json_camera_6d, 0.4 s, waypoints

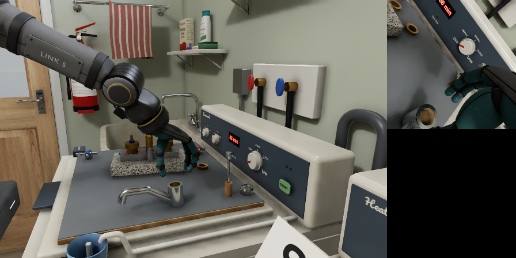R -38 87 592, 0 97 25, 86 -13 49, 47, tips 13 10 105, 20 69 105, 6 69 105. Base. Camera 335, 0 -97 -25
{"arm": {"position": [-0.038, 0.087, 0.592], "rotation": [-0.507, -0.214, 0.835, 0.862, -0.128, 0.491], "gripper": 0.047, "thumb": [0.013, 0.010, 0.105], "index": [0.020, 0.069, 0.105], "middle": [0.006, 0.069, 0.105]}, "base": [0.000, 0.000, 0.000]}

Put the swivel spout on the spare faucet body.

{"arm": {"position": [-0.040, 0.125, 0.605], "rotation": [-0.618, -0.192, 0.762, 0.786, -0.154, 0.599], "gripper": 0.047, "thumb": [0.013, 0.010, 0.105], "index": [0.020, 0.069, 0.105], "middle": [0.005, 0.069, 0.105]}, "base": [0.000, 0.000, 0.000]}
